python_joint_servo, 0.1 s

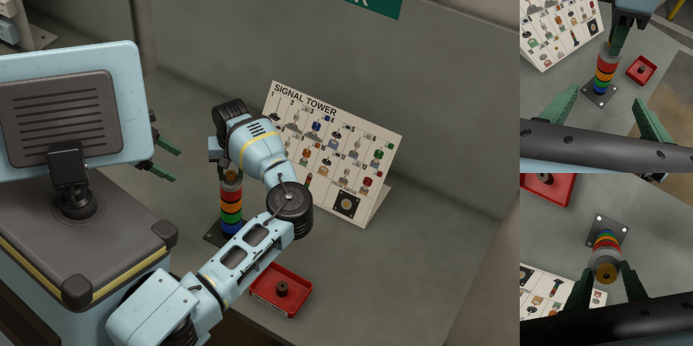R joints 109 8 -92 80 98 -90 -153, 473 14 262, -1 0 -100, -71 71 0, 40. L joints 47 49 -28 142 65 -76 17, 382 131 289, 47 -61 -64, -79 -62 1, 80. Torso joints 502. Base. Camera -337 -739 1521, 51 42 -75, 65 -76 3
right.servo_j([1.897, 0.138, -1.613, 1.392, 1.705, -1.574, -2.678])
right.gripper.move(0.040)
left.servo_j([0.829, 0.847, -0.497, 2.476, 1.126, -1.329, 0.294])
left.gripper.move(0.080)
torso.move(0.502)
base.move(0.000, 0.000, 0.000)

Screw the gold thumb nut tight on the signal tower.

right.servo_j([1.889, 0.138, -1.598, 1.393, 1.692, -1.587, -2.881])
right.gripper.move(0.021)
left.servo_j([0.831, 0.847, -0.496, 2.477, 1.127, -1.330, 0.296])
